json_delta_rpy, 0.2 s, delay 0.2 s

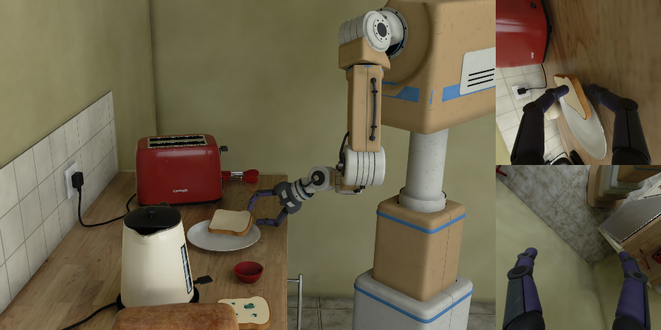R 365 -367 1399, 0 0 -100, 0 100 0, 126, tips 0 -74 146, 0 74 147. L 308 352 950, 73 36 -58, -52 -26 -82, 30, tips 0 23 146, 0 -23 147. Camera -795 1341 1621, 71 -62 -33, -66 -75 0

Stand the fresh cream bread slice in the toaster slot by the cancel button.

{"right": {"position": {"x": -0.3, "y": -0.1, "z": 0.1}}, "left": {"position": {"x": 9.1, "y": 3.9, "z": -0.2}, "grip": 0.24}}
